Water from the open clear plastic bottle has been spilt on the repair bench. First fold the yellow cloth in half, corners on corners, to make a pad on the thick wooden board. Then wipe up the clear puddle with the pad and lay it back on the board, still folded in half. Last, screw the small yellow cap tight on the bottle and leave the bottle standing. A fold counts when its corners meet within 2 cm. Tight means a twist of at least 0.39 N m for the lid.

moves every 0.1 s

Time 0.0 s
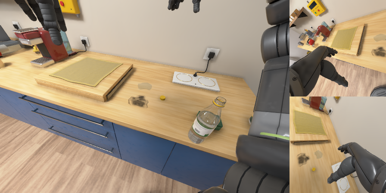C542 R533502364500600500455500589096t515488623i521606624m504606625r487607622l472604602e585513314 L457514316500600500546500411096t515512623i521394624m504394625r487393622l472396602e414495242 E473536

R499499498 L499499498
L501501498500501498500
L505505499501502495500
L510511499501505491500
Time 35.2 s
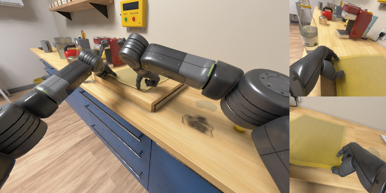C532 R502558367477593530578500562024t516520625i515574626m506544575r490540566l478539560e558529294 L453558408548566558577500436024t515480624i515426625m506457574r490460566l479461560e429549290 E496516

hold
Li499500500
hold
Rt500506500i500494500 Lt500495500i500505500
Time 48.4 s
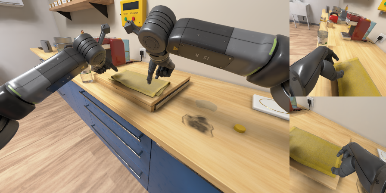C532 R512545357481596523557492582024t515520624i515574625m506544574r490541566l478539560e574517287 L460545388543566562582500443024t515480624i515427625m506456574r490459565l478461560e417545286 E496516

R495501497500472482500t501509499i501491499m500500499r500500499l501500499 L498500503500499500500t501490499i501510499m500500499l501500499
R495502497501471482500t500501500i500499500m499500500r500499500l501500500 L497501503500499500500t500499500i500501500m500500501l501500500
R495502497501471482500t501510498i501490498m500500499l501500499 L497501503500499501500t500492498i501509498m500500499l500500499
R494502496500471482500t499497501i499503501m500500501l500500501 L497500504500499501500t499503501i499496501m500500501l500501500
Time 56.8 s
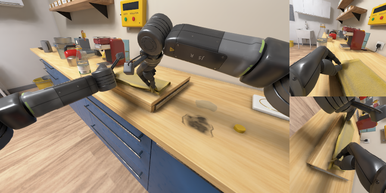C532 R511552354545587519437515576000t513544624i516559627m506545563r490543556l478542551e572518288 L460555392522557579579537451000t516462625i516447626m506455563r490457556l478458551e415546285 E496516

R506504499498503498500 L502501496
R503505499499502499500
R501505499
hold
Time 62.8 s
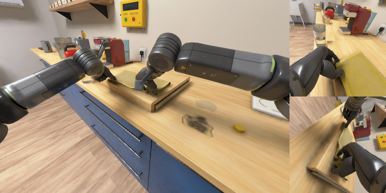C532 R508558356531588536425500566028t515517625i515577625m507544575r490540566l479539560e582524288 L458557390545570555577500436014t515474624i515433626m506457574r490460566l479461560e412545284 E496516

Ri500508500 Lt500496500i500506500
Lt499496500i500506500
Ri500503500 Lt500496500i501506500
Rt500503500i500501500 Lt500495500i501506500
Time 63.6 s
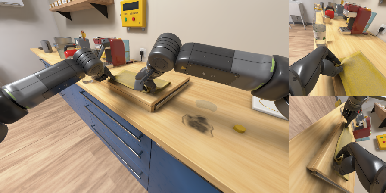C532 R508558356531588536425500566000t517539620i517562623m507544572r490540563l479539557e582524288 L458557390545570555577500436000t516466625i517447626m506457574r490460566l479461560e412545284 E496516

Rt500504500i501493499m500500497r500500497 Lt500493499i501507498
Rt499496503i499501502m500500497r500500497l501501498 Lt500495499i500504499
Rt499495503i499503502m500500497r500500497l500500498 Lt501477492i503520492m500500499r500500498l500500499
Rt499496502m500500497l500500498 Lt504462481i507535480m500500497r500500497l500500497
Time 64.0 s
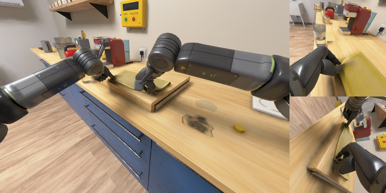C532 R508558355531588536425500566002t516536623i516562624m507544568r490540560l479540554e582524288 L458557390545570555577500436000t516465626i517449626m506457573r490460565l479461559e412545284 E496516

Rm500500497r500501498l500501498 Lt506452472i510544469
Rm500500499r500502500l500501500 Lm500500497r500500497l501500497
R501500499t500498501i500502501m500500502r500501501l500500502 Lt506453472m500500497r500500497l501500497
R502500499m500500503r500500503 Lm500500497
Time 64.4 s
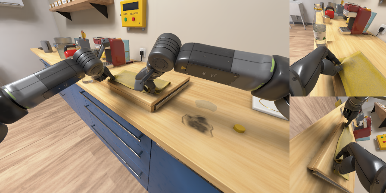C532 R508558355531588536425500566005t515534624i516564624m507544567r490541560l479540554e582524288 L458557390545570555577500436000t516464625i517448626m506457569r491460561l480461555e412545284 E496516

R503500499i499503501m500500503l500499502 Lm500500497r500500497l500500498
R503500498m500500503r500500502l500499502 Lm500500497r500500497l500500498
R503500498r500500502 Lm500500497
R504500499m500500502l501500502 Lm500500497r499499498l500499498
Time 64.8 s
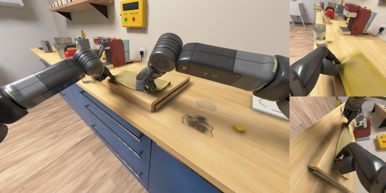C532 R509558355531588536425500566007t515533624i515566625m507543570r490541562l478539556e583524288 L458557390545570555577500436000t516463625i517448626m506457566r491460559l479461553e412545284 E496516

R504500499t500499500r500500502
R504500499m499500502 Lm500499498
R503500498 Lr500499499l500499499
R503500499 Lm500499499
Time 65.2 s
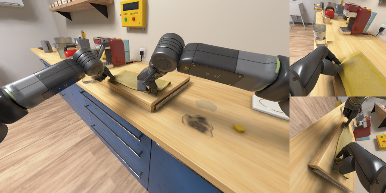C532 R510558355531588536425500566009t515532624i515569625m506543572r490541564l479540558e583524288 L458557390545570555577500436000t516463625i517448626m506456563r490459557l479460552e412545284 E496516

Lm500499499r500499499l500499499
R502500499 Lr500499499l500499499
hold
Lr500498499
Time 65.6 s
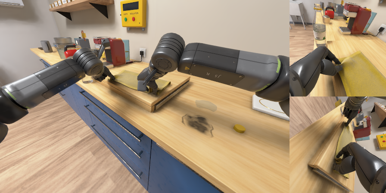C532 R510558355531588536425500566009t515532624i515569625m506543572r490541564l479540558e584524288 L458557390545570555577500436000t516463625i517448626m506455563r490458556l478458551e412545284 E496516

Rl500500501
hold
hold
hold
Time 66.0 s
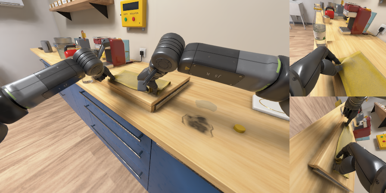C532 R510558355531588536425500566009t515532624i515569625m506543572r490541564l479540559e584524288 L458557390545570555577500436000t516463625i517448626m506455563r490457556l478458551e412545284 E496516

R501498500
R500495500t500497501m500500501r500499501
R499491500t500494501i500498500m500500502l500499501
R499488499t500494500i500499500r500500502
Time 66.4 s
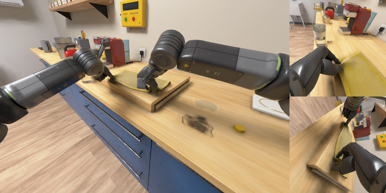C532 R510556355531588535425500566012t515529625i515568625m506543574r491540565l479539559e583523288 L458557390545571555577500436000t516463625i517448626m506455563r490457556l478458551e412545284 E496516

R499489498
R500491498
hold
hold
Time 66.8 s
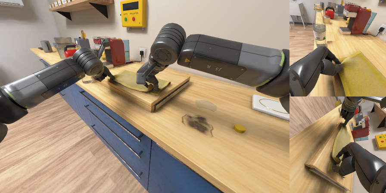C532 R510553355531588535425500566015t515526624i515568626m506543574r491541566l479539560e582522287 L458557390545570555577500436000t516463625i516448626m506455563r490457556l478458551e412545284 E496516

hold
hold
hold
Rt500505500i500495500
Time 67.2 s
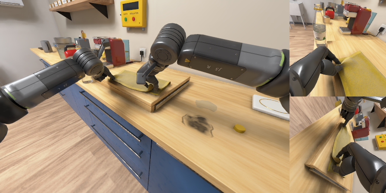C532 R510553355531588535425500566015t515526624i515568626m506543574r491541566l479539560e582522287 L458557390545570555577500436000t516463625i516448626m506455563r490457556l478458551e412545284 E496516

hold
R501499499i500494500
Rt500501500i500498500
Rt501516495i503483494m500500498r500500498l500501499
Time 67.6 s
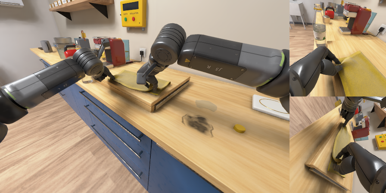C532 R510553355531588535425500566007t515531624i515562626m506543574r491541566l479539560e582522287 L458557390545570555577500436000t516463625i516447626m506455563r490457556l478458551e412545284 E496516

Rt503531487i506469485m500500497r500500497l501500497
Rt504533484i506468483m500500497
R501499499t503524489i505477488m500500497r499500497l501500497
R502499498t502521491i504480490m500500497r499500497l501500497
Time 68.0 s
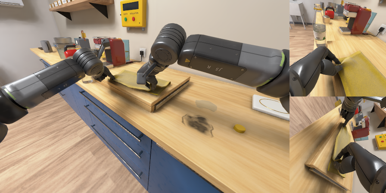C532 R510553355531588535425500566000t516539622i517554623m506543570r490540563l479539556e583522287 L458557390545570555577500436000t516463625i516447626m506455563r490457556l478458551e412545284 E496516

R502499498t502517494i503483493m500500497
R504500497t501511497i502488496m500500497r500500497l500500498
R506501496t500507498i501492498m500500497l500500498
R507502495t500505499i501494499m500500497r500501497l500500498
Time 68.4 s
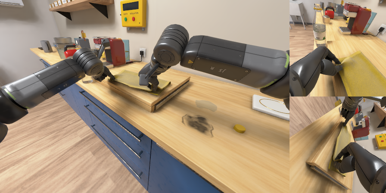C532 R512554354531588535425500566000t516539623i516555624m506544567r490540559l479539553e584522287 L458557390545570555577500436000t516463625i516447626m506455563r490457556l478458551e412545284 E496516

R508503494t500503499i501496499m500500497r500501497l500501498
R509504494t500502500i500497499m500501498r500501498l500501499
R510504493t500501500i500497499m500501500r500501500l500502500
R510503493t499499500i500497499m500500502r500501502l500501502
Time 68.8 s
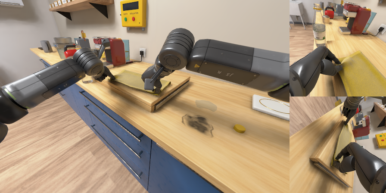C532 R515556352531588535425500566000t516539623i516557625m506545565r490541558l478541552e588523286 L458557390545570555577500436000t516463625i516447626m506455563r490457556l478458551e412545284 E496516

R510502493t499498500m500499503r500500503l500500503
R508501494i500498500m500499504r500499503e507499496
R506500495r500499503l501499503
Rt500499501m500500503
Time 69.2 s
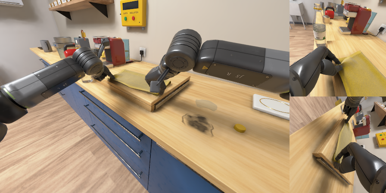C533 R518556350531588535425500566000t515537623i516556625m506543569r490541561l478540555e591522284 L458557389545571555577500436000t516463625i516447626m506455563r490457556l478458551e412545284 E496516

R501499498r500500502
Rm500500502r500500502l500500501
Rm500500502l500500501
Rt500501500l500500501
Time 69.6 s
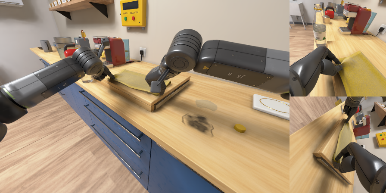C533 R518556349531588535425500566000t515537624i516556626m506543572r490541564l479540557e592522283 L458556389545570555577500436000t516463625i516447626m506455563r490457556l478458551e412545284 E496516

hold
Rl500500501
R499499499
Rr500500501
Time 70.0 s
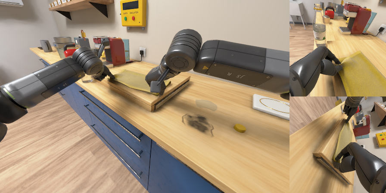C533 R518556349531588535425500566000t515537624i516556626m506543572r490541564l478540558e592523283 L458556389545570555577500436000t516463625i516447626m506455563r490457556l478458551e412545284 E496516

hold
Rm500500501
hold
Ri500499500
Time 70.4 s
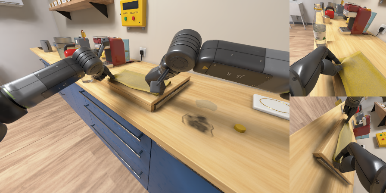C533 R518556349531588535425500566000t515537624i516556626m506543573r490541565l478540558e591523283 L458556389545570555577500436000t516463625i516447626m506455563r490457556l478458551e412545284 E496516

hold
hold
L501497498503500504500
Ri500498500 L503494497507501508500
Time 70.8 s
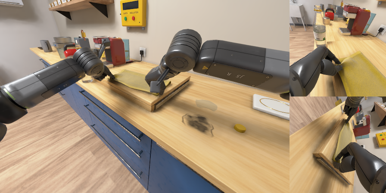C533 R518556349531588535425500566000t515537624i516556626m506543573r490541565l478540558e592522283 L458556389543571557577505436000t516463625i516447626m506455563r490457556l478458551e412544284 E496516

L504492496511501513500
Rt500501500 L504492496514501516500
L504493496516502518500
L503495497516502517500
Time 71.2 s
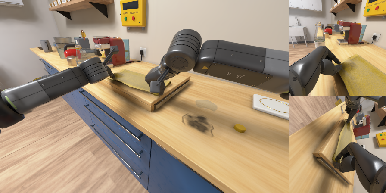C533 R518556349531588535425500566000t515538624i516555626m506543573r490541565l478540558e591522283 L459553389528566570571534439000t516462625i516446626m506455563r490457556l478458551e410544283 E496516

Rt500502500i500498499 L501497498513501515500t506456473
L501498499510501511500i511546468
L500498499
hold
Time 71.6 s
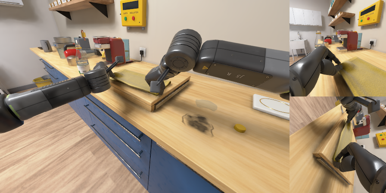C533 R518556349531588535425500566000t515539625i516555626m506543573r490541565l478540558e591522283 L459553389521561577565550443000t516462624i516446626m506455563r490457556l478458551e409545282 E496516

hold
hold
L500499499t505457474i510545469
Lt503470484i507533481m500501503r500501502l500501501
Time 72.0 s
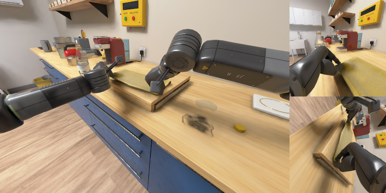C533 R518556349531588535425500566000t515539625i516556626m506543573r490541565l478540558e591522283 L459553389521561577565550443000t516462624i516446626m506455563r490457556l478458551e409545282 E496516

Lt500497497i501505496m500502507r500501504l501501503
Lt499517500i499482500m500501507r500503508l501502507
Lt499519500i499478499r500501505l500501505
Lt499521500i499477499m500500502l500501503
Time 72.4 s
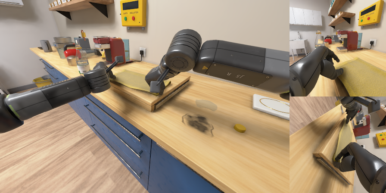C533 R518556349531588535425500566000t515539625i516555626m506543573r490541565l478540558e591522283 L459553389521561577565549443019t515477624i515430625m506456570r490459563l478460557e409545282 E496516

Lt499509500i499491499m500500502r500500502l500500502
Lt500501500i500499500m500500504
hold
Lr500500502l500500502
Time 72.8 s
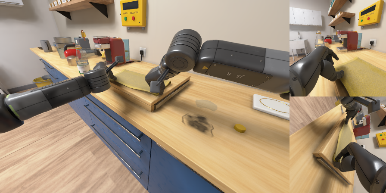C533 R518556349531588535425500566000t515539625i516555626m506543573r490541565l478540558e592522283 L459553389521561577565550443025t515481624i515425625m506456574r490459564l478461558e409545282 E496516

hold
hold
R501494498500501501500t500499500i500499500 L500494499t500502500i500498500
R502489498499503501500t500491501i500508501l500500501 L500490499499499499500
